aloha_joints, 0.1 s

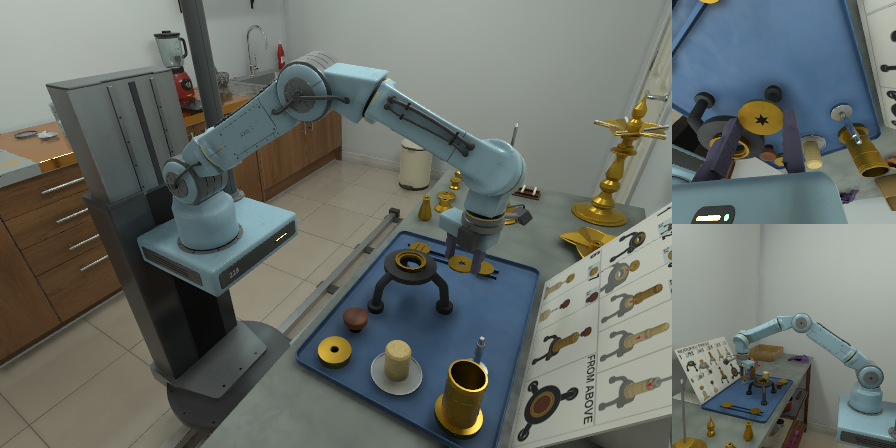R joints -4 51 6 65 -25 75 102, 703 81 120, 0 1 -100, 92 -40 0, 49. Torso joints 483. Base. Camera 786 -509 552, -46 71 -52, 85 53 -3
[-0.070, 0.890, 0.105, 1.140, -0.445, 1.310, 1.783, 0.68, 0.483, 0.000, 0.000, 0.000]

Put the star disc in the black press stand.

[-0.034, 0.747, 0.152, 1.362, -0.447, 1.225, 1.646, 0.61, 0.483, 0.000, 0.000, 0.000]
